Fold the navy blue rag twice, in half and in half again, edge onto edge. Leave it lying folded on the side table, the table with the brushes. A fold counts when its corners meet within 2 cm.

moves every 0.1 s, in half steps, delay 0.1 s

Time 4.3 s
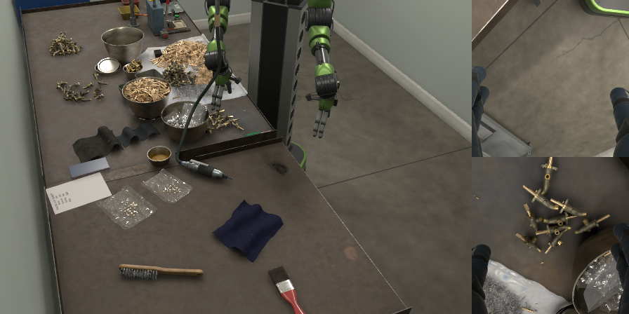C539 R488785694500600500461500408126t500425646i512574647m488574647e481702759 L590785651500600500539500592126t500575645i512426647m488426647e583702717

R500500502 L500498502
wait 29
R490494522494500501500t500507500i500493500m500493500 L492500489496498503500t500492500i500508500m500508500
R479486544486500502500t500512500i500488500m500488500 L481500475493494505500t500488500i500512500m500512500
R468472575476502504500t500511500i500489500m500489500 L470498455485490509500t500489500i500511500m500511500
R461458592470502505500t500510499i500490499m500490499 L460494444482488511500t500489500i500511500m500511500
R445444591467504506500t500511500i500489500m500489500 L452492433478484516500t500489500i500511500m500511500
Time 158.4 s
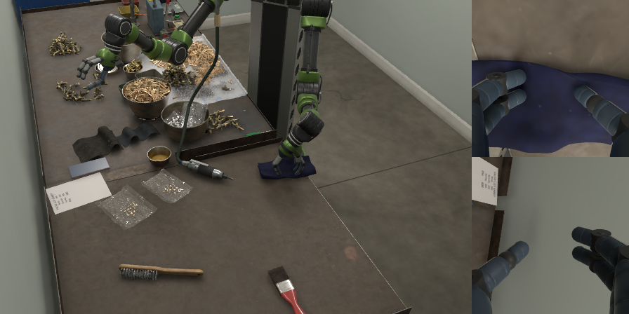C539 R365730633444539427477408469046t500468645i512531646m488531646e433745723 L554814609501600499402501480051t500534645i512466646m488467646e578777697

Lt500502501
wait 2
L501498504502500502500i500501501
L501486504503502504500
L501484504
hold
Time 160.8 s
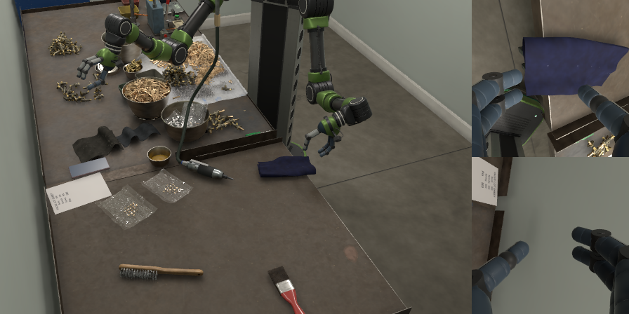C539 R365730633444539427477408468046t500468645i512531646m488531646e433745723 L581794622455589490413454482059t500539645i512462646m488462646e595782708

L534536510491500544500
L530542507491500544500
L528540507491500542500
L527538505491500540500
L521532506492500534500
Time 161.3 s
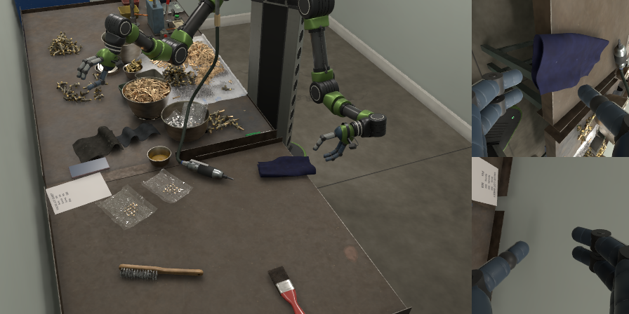C539 R365730633444539427477408468046t500468645i512531646m488531646e433745723 L589801625428568485434426486059t500539645i512462646m488462646e600782712

L517526505494500525500
L509514503496500515500
hold
L500500502
hold
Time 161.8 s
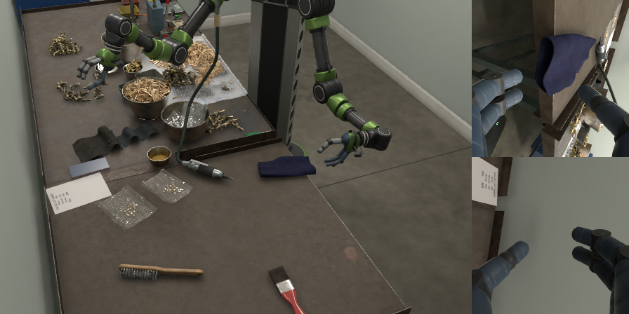C539 R365730633444539427477408468046t500468645i512531646m488531646e433745723 L592806625417553482448415489059t500539645i512462646m488462646e603781710

hold
L496514503500500502500t500498500i500501500m500501500
L490528504499502506500t500494500i500504500m500504500
L484542503497502509500t500498500i500501500m500501500
L482544501498502511500t500494499i500505499m500505499
L474538501498504511500t500501500i500501500m500501500
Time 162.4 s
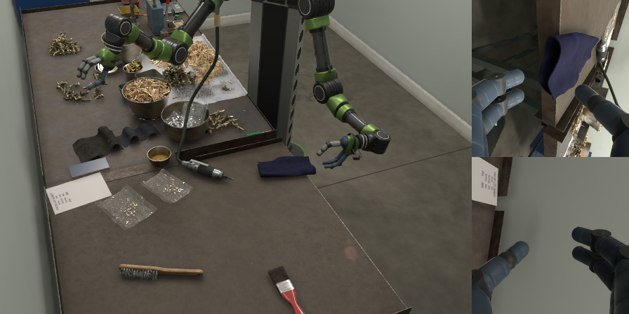C539 R365730633444539427477408468046t500468645i512531646m488531646e433745723 L591810625415550483451414490054t500535645i512464646m488464646e603781709

L465528498497504509500t500501500
L457518497497506507500
L453510496499506504500
L455504496500506502500
L459500495500506500500
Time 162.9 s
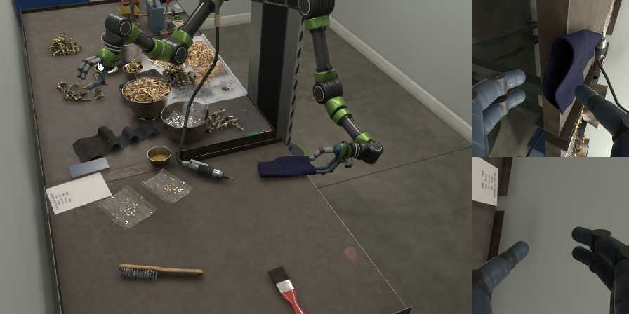C539 R365730633444539427477408468046t500468645i512531646m488531646e433745723 L583816624412544485456410493053t500535645i512465646m488465646e602780707

L473498497
hold
hold
hold
L496498503500500502500t500496500i500504500m500504500
L492500503t500495500i500505500m500505500
